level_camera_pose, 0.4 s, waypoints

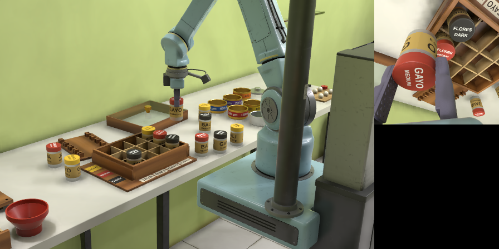R -25 516 1576, 0 100 0, 5 0 -100, 43. Base. Camera 1453, 1 35 94, 100 -1 0
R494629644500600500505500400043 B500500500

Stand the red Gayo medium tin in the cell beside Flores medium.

R475632630500600500505500400035
